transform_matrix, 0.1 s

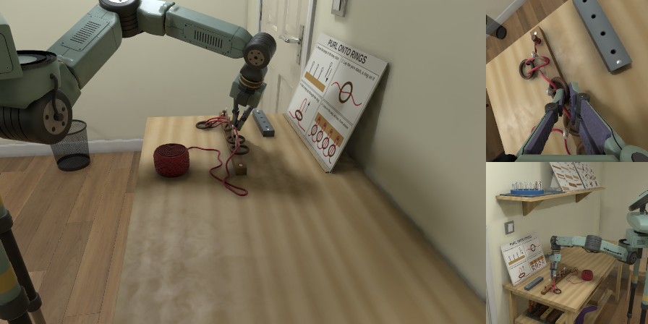R 748 48 63, 4 41 -91, 61 -73 -30, 9. Base. Camera 194 -746 462, 51 71 -49, 82 -57 4
matrix: 0.788 0.614 0.045 0.748 0.546 -0.731 0.410 0.048 0.284 -0.299 -0.911 0.063; gripper: 0.009
base: 0.000 0.000 0.000

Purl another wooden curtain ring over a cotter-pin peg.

matrix: 0.740 0.648 0.183 0.743 0.569 -0.747 0.345 0.051 0.360 -0.152 -0.920 0.071; gripper: 0.000
